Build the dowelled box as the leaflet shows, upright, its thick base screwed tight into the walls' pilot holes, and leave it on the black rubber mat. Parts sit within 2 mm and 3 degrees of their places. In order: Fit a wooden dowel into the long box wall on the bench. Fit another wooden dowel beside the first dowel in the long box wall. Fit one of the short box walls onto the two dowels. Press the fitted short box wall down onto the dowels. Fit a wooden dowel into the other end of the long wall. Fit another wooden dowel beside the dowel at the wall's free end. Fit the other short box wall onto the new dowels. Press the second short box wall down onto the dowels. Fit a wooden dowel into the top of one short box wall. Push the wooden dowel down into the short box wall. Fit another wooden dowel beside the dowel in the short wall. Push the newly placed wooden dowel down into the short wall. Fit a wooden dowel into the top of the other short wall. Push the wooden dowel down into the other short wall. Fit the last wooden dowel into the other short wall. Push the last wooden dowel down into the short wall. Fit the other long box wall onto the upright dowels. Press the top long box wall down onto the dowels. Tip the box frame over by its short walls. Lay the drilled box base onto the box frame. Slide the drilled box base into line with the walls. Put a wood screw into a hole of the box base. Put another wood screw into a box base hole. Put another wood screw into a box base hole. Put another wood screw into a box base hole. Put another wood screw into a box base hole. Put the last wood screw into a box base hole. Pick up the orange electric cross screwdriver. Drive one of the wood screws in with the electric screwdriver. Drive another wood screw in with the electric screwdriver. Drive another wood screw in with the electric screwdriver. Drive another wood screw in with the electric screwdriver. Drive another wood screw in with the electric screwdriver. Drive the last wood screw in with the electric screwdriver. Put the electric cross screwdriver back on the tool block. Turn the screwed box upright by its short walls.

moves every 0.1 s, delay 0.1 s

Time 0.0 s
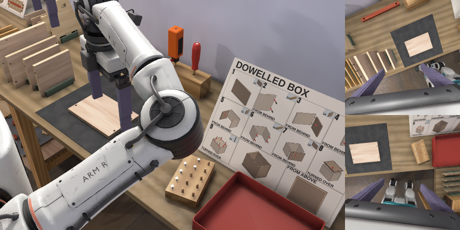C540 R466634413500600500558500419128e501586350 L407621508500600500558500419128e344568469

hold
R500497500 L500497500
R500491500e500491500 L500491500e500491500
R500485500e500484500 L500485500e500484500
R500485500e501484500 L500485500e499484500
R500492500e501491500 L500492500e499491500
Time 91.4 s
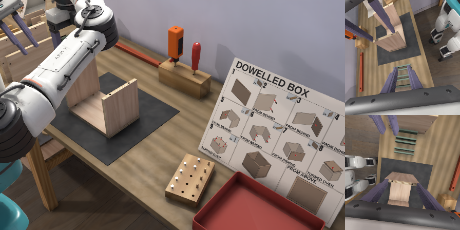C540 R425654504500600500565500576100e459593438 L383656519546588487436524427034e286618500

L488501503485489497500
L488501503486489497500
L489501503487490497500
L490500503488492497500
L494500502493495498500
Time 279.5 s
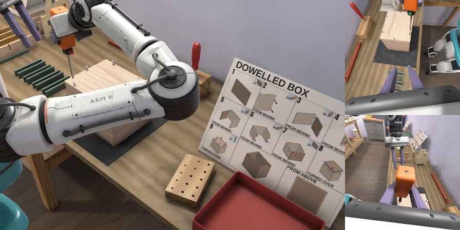C540 R424622481450561561577500563042e502594381 L391645511540590483459501409037e292582499

hold
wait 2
R500502499
R499504499501500501500
R499505499
R500505499
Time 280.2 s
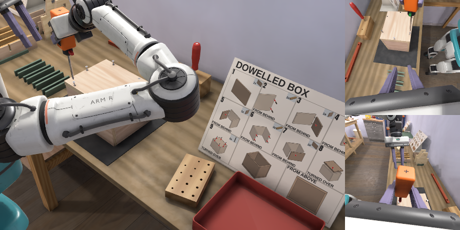C540 R424623481449560562577500563042e503595380 L391645511540590483459501409037e292582499

R500505500
R500505500
R500505500
R500508500
R500511500
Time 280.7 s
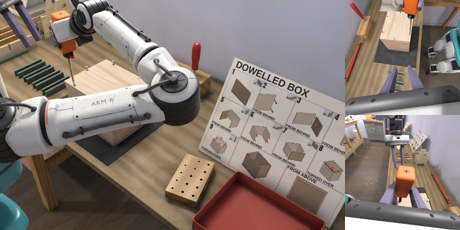C540 R424625481449560562577500563042e503596380 L391644511540590483459501409037e292582499

R500513500
R500514500
R500516500
R500517500
R500518501
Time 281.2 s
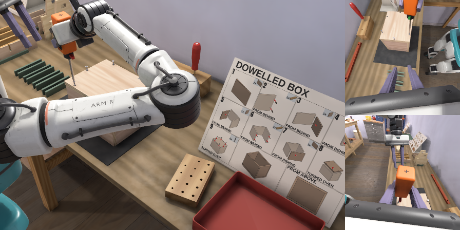C540 R424625481449559563577499564042e503597379 L391644510540590483459501409037e292582499

R500519501
hold
hold
R499518502
hold
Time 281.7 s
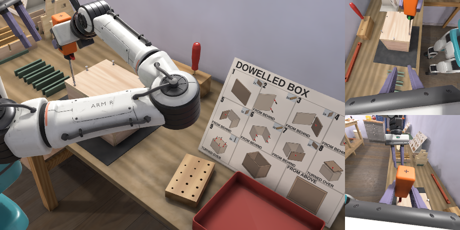C540 R425626481449559563577499564042e503597379 L391644510540590483459501409037e292582499

hold
hold
R499517501
R499517501
R499518502
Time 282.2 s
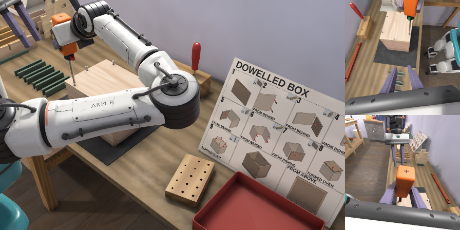C540 R424626481449559562577499564042e503597379 L391644510540590483459501409037e292582499

hold
hold
R500518501
hold
hold
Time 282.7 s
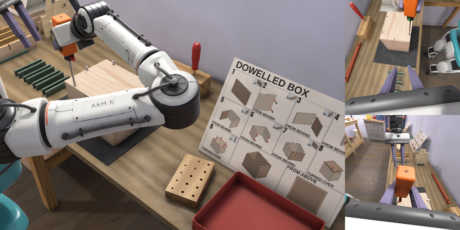C540 R424627481449559562577499564042e503597379 L391644510540590483459501409037e292582499

R499518502
hold
hold
R500518502
hold
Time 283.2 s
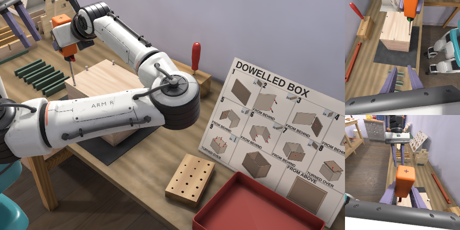C540 R424627481449559562577499564042e503598379 L391644510540590483459501409037e292582499

R500518501
hold
R499518502
R499518502
R500518502
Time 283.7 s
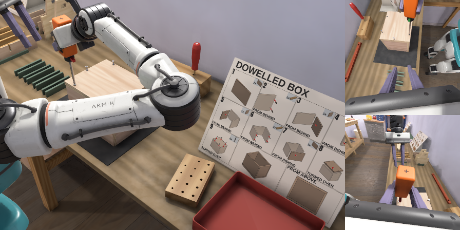C540 R424628481449559562577499564042e503598379 L391644510540590483459501409037e292582499

R500518502
R500518502
hold
R500519501
hold
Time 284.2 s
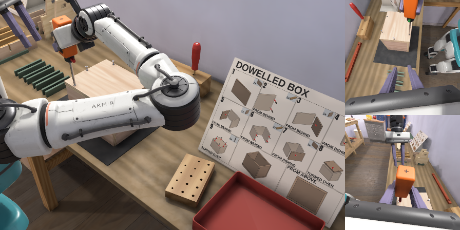C540 R424628481449559562577499564042e503598379 L391644510540590483459501409037e292582499

hold
R500519502
hold
R500519502
R500519502
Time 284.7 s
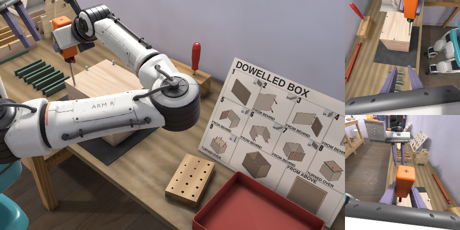C540 R424629481449559562577499564042e503598379 L391644510540590483459501409037e292582499

hold
R500519501
hold
hold
R500519502
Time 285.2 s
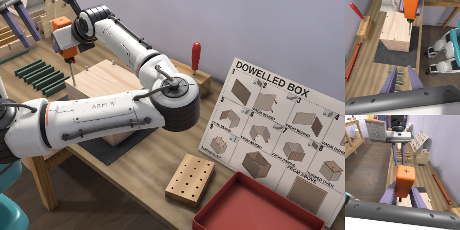C540 R424629481448559562576498565042e503599379 L391644510540590483459501409037e292582499

hold
hold
hold
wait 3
R501509502e500497501
R501499503
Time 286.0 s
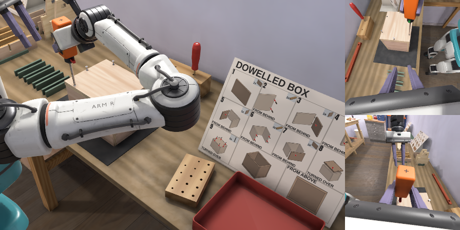C540 R424629481448559562576498565042e503599379 L391644510540590483459501409037e292582499

R503488510
R505478519
R509478534503501499500
R512487543
R511496539e492500528
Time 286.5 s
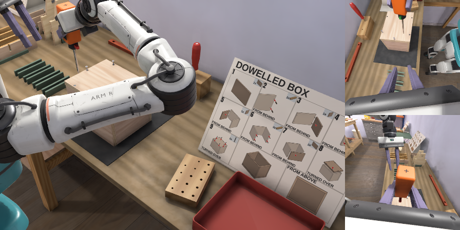C540 R427622492450560562577500563042e501595386 L391644511540590483459501409037e292582499

R508502529500500500500e494500520
R504503514500500500500
hold
R501499500
hold
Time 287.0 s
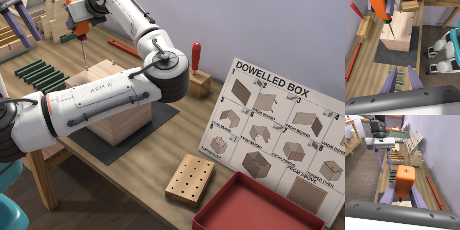C540 R430622502449560562577500563042e499596396 L391644511540590483459501409037e292582499

hold
hold
hold
R499501499501500501500
R500503500
R501503500
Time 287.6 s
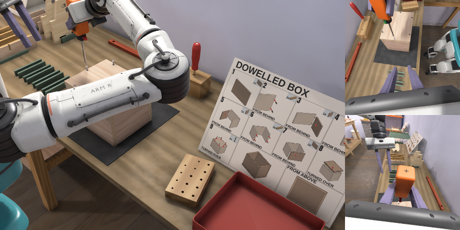C540 R430623502449560562577500563042e499596395 L391645511540590483459501409037e292582499

R500504500
R500505499
R500505499
R500505500
R500507500
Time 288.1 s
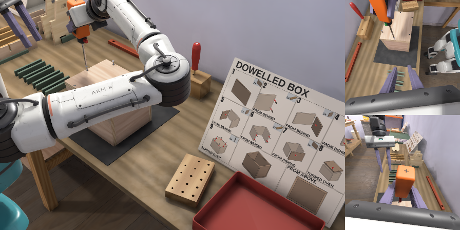C540 R430625503449559562577500563042e499597395 L391645511540590483459501409037e292582499

R500510500
R500513500
R500513500
R499516500
R499517500
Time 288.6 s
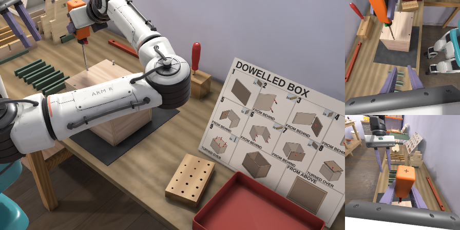C540 R430625502449558563577499563042e499598394 L391644510540590483459501409037e292582499

R499518500498500500500
R499518501
R499519501
hold
hold
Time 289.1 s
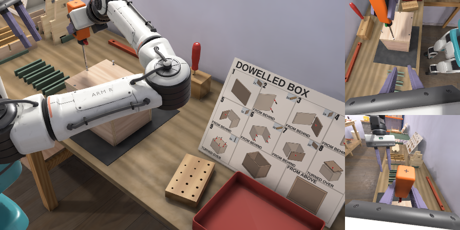C540 R430626502449558563577499564042e500599394 L391644510540590483459501409037e292582499

hold
hold
hold
hold
R499517502
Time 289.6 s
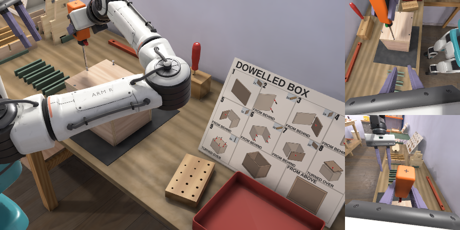C540 R430626502449558563577499564042e500599394 L391644510540590483459501409037e292582499

R499517502
hold
R499517501
R499517501
R499517502
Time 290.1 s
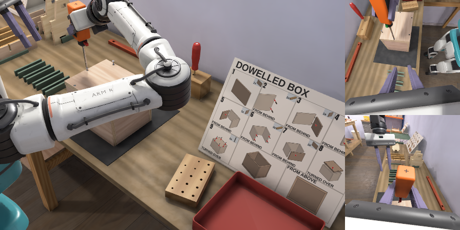C540 R430627502449558563577499564042e500599394 L391644510540590483459501409037e292582499

R499517502
R499517502
R499517501
R499518501
hold
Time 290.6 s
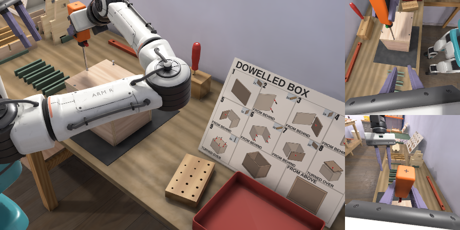C540 R430627502449558563577499564042e500599394 L391644510540590483459501409037e292582499

R499518502
hold
R499518502
hold
R499518502
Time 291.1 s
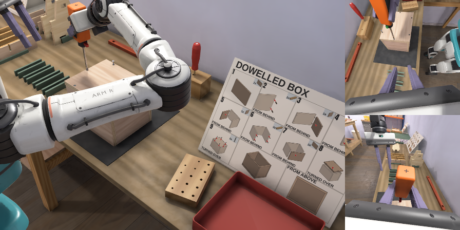C540 R430628502449558563577499564042e500600394 L391644510540590483459501409037e292582499

hold
R499518502
hold
R499518502
R499518502
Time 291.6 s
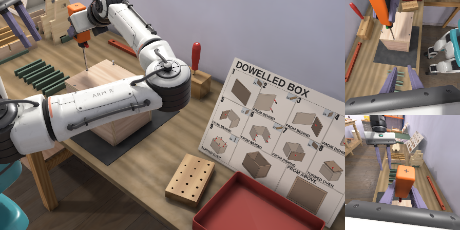C540 R430628502448558563577499564042e500600394 L391644510540590483459501409037e292582499

R499518502
R499518502
R499519502
hold
hold
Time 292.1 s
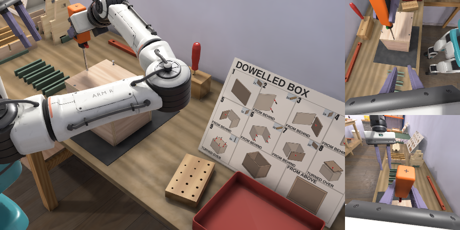C540 R430629502448558563577499564042e500600394 L391644510540590483459501409037e292582499

R499519502
hold
R499519502
hold
hold
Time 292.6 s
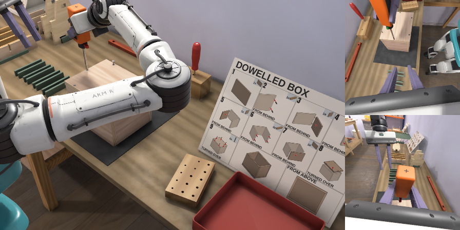C540 R430629502448558562576499565042e500600394 L391644510540590483459501409037e292582499

hold
hold
hold
hold
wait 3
R499509502
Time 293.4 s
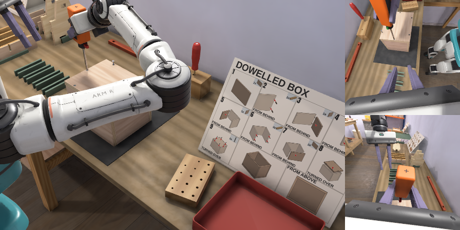C540 R430629502448558562576498565042e500600394 L391644510540590483459501409037e292582499

R501499503e499495501
R507488505499501501500e499492501
R516478508501501501500
R532478513
R542488516
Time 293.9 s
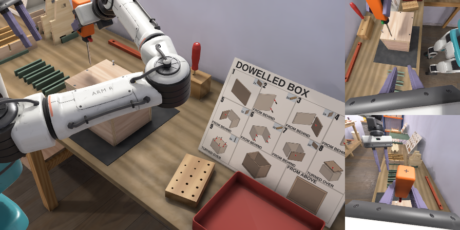C540 R435623505448558563577500564042e499598395 L391644511540590483459501409037e292582499

R538497516500500500500
R527502513
R514502507500500499500
hold
hold
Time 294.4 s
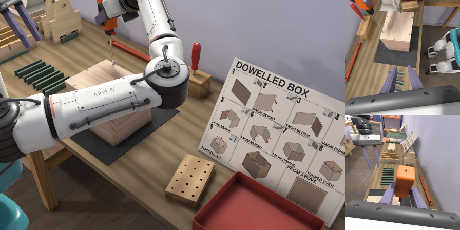C540 R450622511448559562577500564042e499601398 L391645511540590483459501409037e292582499

hold
hold
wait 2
R501501500
R502502500499501500500
R502503500
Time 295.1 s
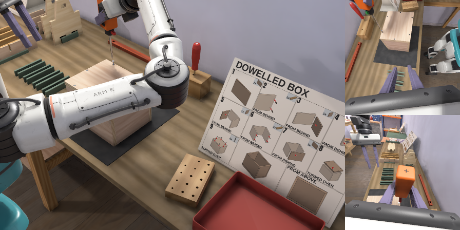C540 R450623511449559562577500564042e499601398 L391645511540590483459501409037e292582499

R500504500
R500505499
R500505499e501499498
R500505500
R500507500
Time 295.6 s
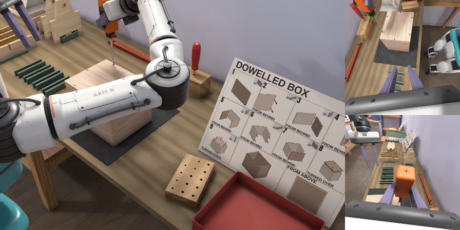C540 R450625511449559562578500563042e499601397 L391645511540590483459501409037e292582499

R500510500
R500513500
R499514500
R499515500
R500517501
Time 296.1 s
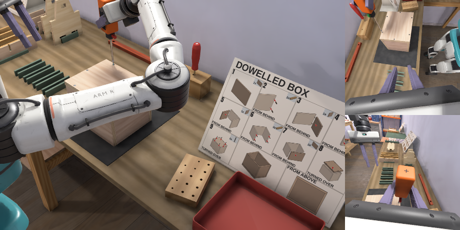C540 R450625511449558563578500563042e499602397 L391644510540590483459501409037e292582499

R500518501
hold
R499519501
hold
hold
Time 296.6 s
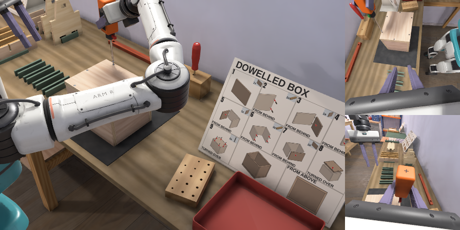C540 R450626511449558563578499563042e499602397 L391644510540590483459501409037e292582499

hold
hold
hold
hold
R500517502
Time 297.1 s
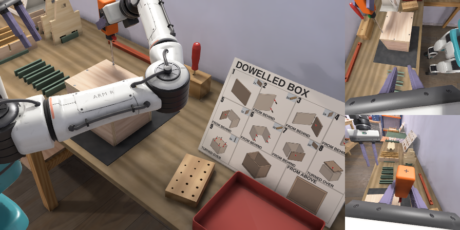C540 R450626511449559563577499563042e499603397 L391644510540590483459501409037e292582499

hold
R499517502
R499517501
R499517501
R500517502
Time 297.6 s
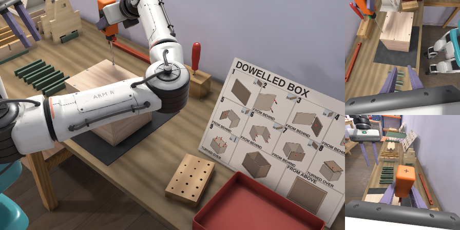C540 R450627511449559563577499563042e499603397 L391644510540590483459501409037e292582499

R500517502
hold
R499517502
hold
R499517502
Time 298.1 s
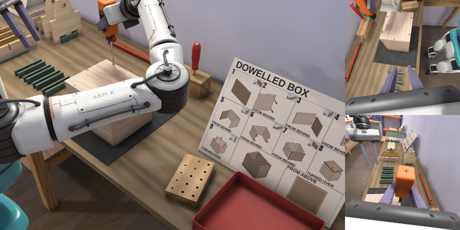C540 R450627511449559563577499564042e499603397 L391644510540590483459501409037e292582499

R500517501
R500517501
R500518502
hold
hold
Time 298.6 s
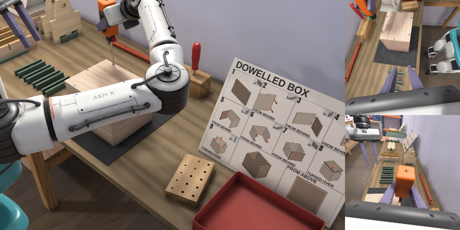C540 R450628511449559563577499564042e499603397 L391644510540590483459501409037e292582499

R500518502
hold
R499518502
hold
R500518502
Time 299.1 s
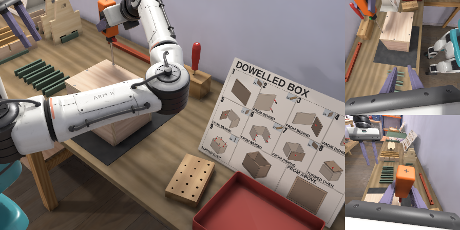C540 R450628511449559563577499564042e499604397 L391644510540590483459501409037e292582499

R500518502
R500518502
R500519502
hold
R500519502
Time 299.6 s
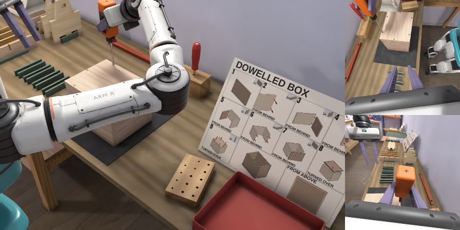C540 R450628511449559563577499564042e499604397 L391644510540590483459501409037e292582499

hold
R500519502
R500519502
hold
R500519502
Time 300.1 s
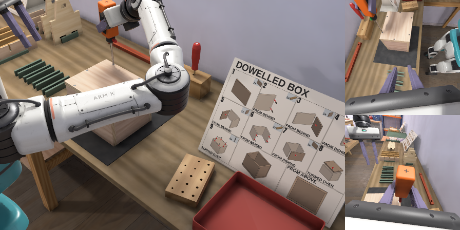C540 R450629511448559563577499564042e499604397 L391644510540590483459501409037e292582499

hold
hold
hold
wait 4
R500509502
R500499502
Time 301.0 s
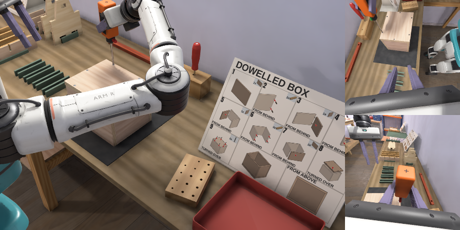C540 R450629511448559562577499564042e499604397 L391644510540590483459501409037e292582499

R501491503499505500500
R504485504500509500500e500484497
R512487508501513500500
R520495513501516500500
R527501517501517500500
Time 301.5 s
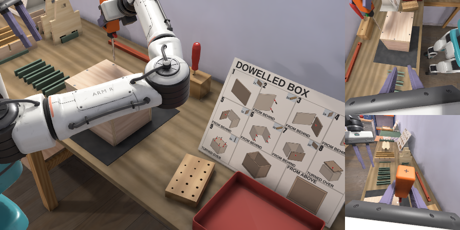C540 R453625513457560568584500554042e499599396 L391644511540590483459501409037e292583499

R530504518500518500500
R533506519500518500500
R534508520501518500500e497492506
R535509519501518500500
R536510518500519500500
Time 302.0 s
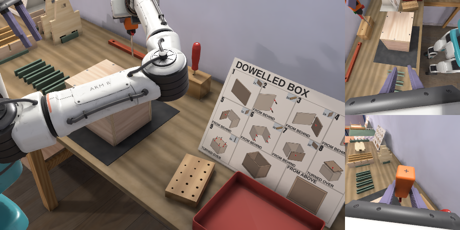C540 R469628524481559578597500523042e498595397 L391644511540590483459501409037e292582499

R535511517500518500500
R534510517501518500500
R534510516500518500500
R534509515500519499500e489497520
R532508514500519499500e488497521
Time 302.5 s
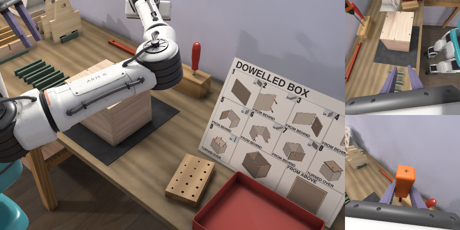C540 R486633532506559581600501492042e494594405 L391645511540590483459501409037e292582499

R529507514500518500500e486500523
R527508512500518500500e485502524
R524508510500519500500e482502526
R519508508500519500500
R514509505499517499500
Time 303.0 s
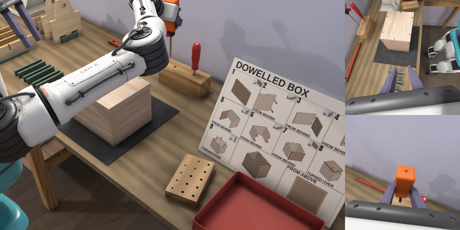C540 R504638541535559572590501456042e486594417 L391645511540590483459501409037e292582499

R508513502500511499500
R503516500500506499500
R501512499
hold
hold
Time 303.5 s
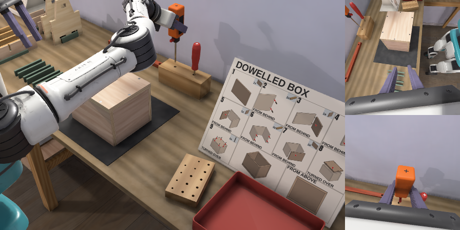C540 R508645542549559564580500440042e480598424 L391645511540590483459501409037e292582499

hold
hold
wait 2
R499507499
R499516500
R500523500
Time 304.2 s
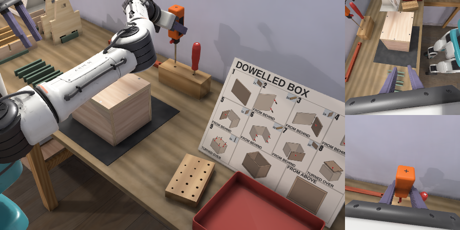C540 R508647542548559564580500440042e481598424 L391645511540590483459501409037e292582499

R500524500
R500527500e499511502
R499528500e498511503
R499524499
R499517499
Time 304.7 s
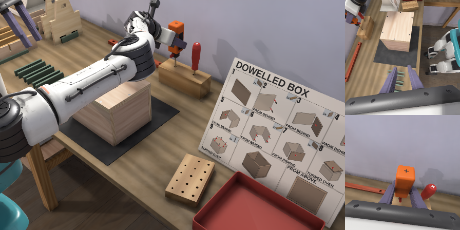C540 R508662542548559564580500440042e480605425 L391645511540590483459501409037e292582499

R500508499
hold
R500499500
hold
hold
